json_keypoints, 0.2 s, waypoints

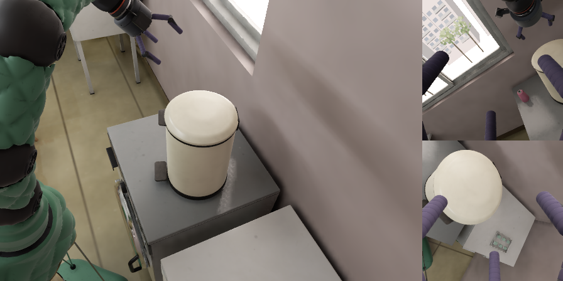R 545 -291 617, 34 -58 -74, 37 -64 67, 102. L 414 47 742, 64 -76 -7, -77 -63 -13, 102. Camera -161 -634 1155, 62 16 -77, 34 -94 8
{"right": {"points": [504.8, -221.3, 705.5, 522.6, -251.9, 575.7, 567.8, -330.2, 657.6]}, "left": {"points": [337.4, 138.6, 750.7, 367.7, 8.5, 734.4, 461.0, 85.5, 749.9]}}

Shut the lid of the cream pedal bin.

{"done": true}
